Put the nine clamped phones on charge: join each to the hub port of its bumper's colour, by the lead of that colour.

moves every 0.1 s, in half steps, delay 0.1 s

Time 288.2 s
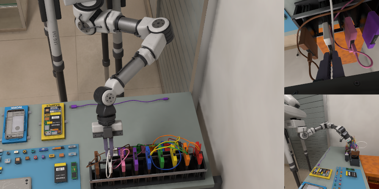C550 R480857475508581442599499513006e528795581

R500518500
R500524500
hold
R500524500
hold
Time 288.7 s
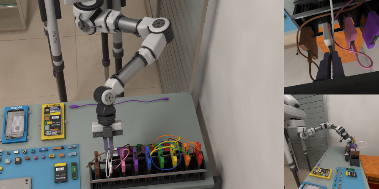C550 R480858475509580440599499513006e528796582

hold
R501528498
R501530498
R501532498
hold
hold
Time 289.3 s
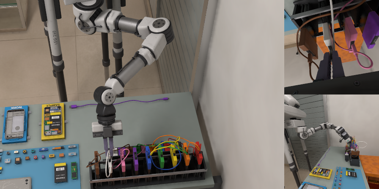C550 R480859476509580440599499513006e528796582

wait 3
R501526498
R501530498
hold
R501528498
R501518498
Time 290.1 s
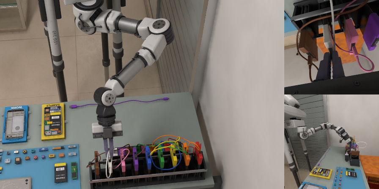C550 R480859476509580440599499513006e528797581

R501506498
R501500498e495490496
R501496498
hold
hold
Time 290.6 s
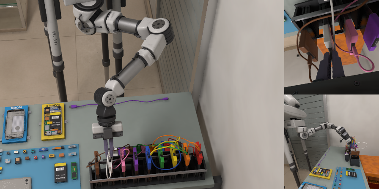C550 R480859475508581443599499513006e528796581

hold
R500496500498498499512
hold
hold
hold
R500500500
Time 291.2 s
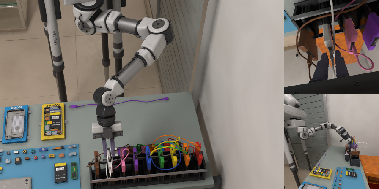C550 R480858475509581442599499514018e527795581

hold
R499488504
R498462513
R494442531502500504500
R490432550504496511500e516482542
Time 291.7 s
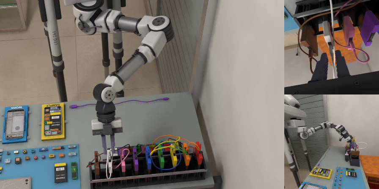C550 R479853477509581442599499514018e528794583

R486444572508488523505e527508553
R482476594514480538500e535526564
R478504606521476546500e537536571
R476520608523474550500e534544574
R477532603526472552500e532554574
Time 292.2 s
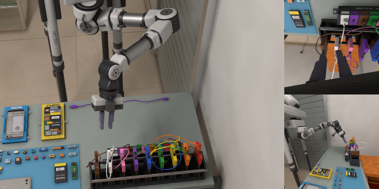C550 R475845501492588453592525531023e535796598

R478540599529470555500e527564573
R476546595532468554500e521568571
R476552592535468554500e516576572
R472556587537468553500e508574566
R466558582540470553500
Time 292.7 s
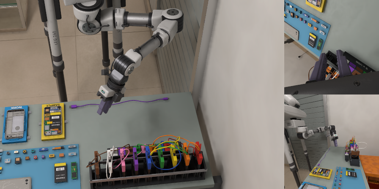C550 R469857527459586470558550565023e542813618

R460558580543470550500
R454558578542470547500
R448556576541470541500e489558562
R444554578541472539500e484548561
R441554578539474535500e480548563
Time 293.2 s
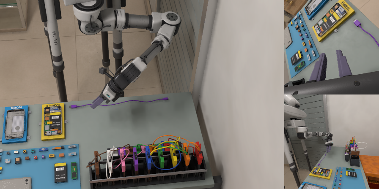C550 R457873549431571485515534593023e541832636

R439554574537476533500e478544559
R444552568534480528500e478534549
R452550557529484522500e480530540
R467548540522490514500
R482546521512496507500
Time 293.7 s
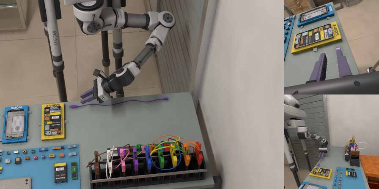C550 R443888567417554490490504599023e536843651

R494536508503498502500
hold
hold
hold
hold
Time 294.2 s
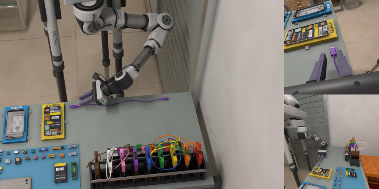C550 R441894569416553490488500599023e534847653

R484508498
R467514497500498500500
R464522498
R470528497
R482526497
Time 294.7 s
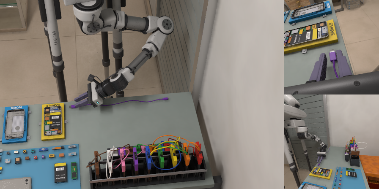C550 R435898569416553489488500599023e534849649

R494522498
hold
hold
R500500500
R500500500500498500477
hold
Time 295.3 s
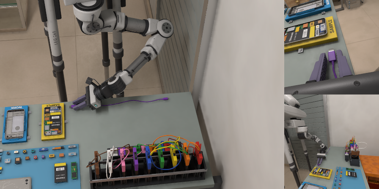C550 R434902569416553489488500599023e534851647

hold
hold
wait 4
R500500500500500500510
R500500500500500500504
R500502500
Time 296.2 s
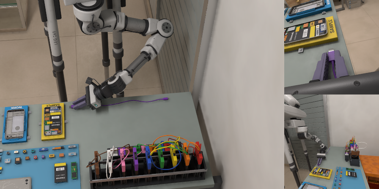C550 R434902569416553489487500599015e534851647

R500506500
R500508500500500500475
hold
hold
hold
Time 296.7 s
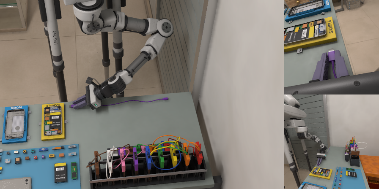C550 R433902569416552489487500599015e534852648

hold
hold
R506484492501500496500
R516460485503500490500
R541448473508504479500
R564454458513506467500
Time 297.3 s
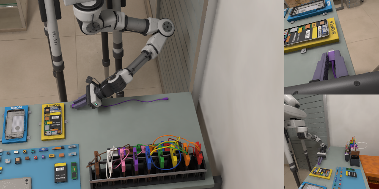C550 R435897567418556490487499599015e536848645

R577460448514506458500
R581466443513504452500
R579466445512504451500e513382410
R577466448509502449500
R573468450507502445500
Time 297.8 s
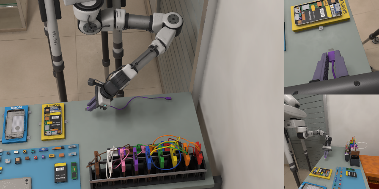C550 R455886553445584501490492599015e543820622

R567468451503502442500
R561466449499500442500
R555466447495498444500e461420428
R551470439492498444500e464452428
R549472429492498444500e466484419
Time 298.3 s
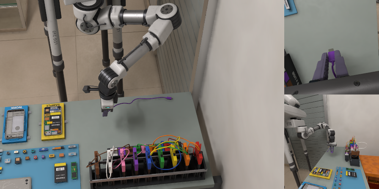C550 R473876538495600502487498599015e535793601

R547472415491498448500e467504415
R544478405491496453500e462510414
R540486400491496458500
R538494396494498465500
R534508405496498472500
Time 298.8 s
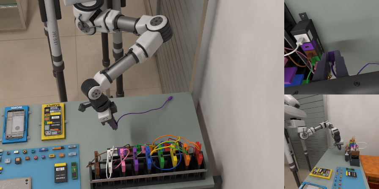C550 R484868515540592494486513598015e524791579

R526524422497498478500e459512441
R517538455
R506546485
R501534498500500500500
R502514501
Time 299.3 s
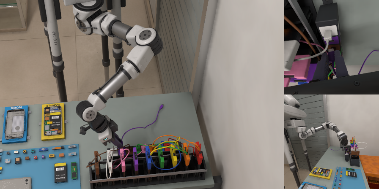C550 R490874498554584492487518598015e516796566

hold
hold
hold
hold
hold
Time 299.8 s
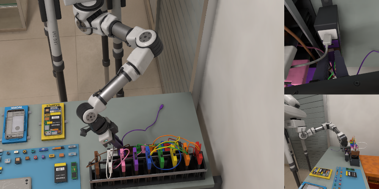C550 R490876498554584492487518598015e516797565

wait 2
R497506500500502500500
R496512499
R497512500
R500510500
R500510500
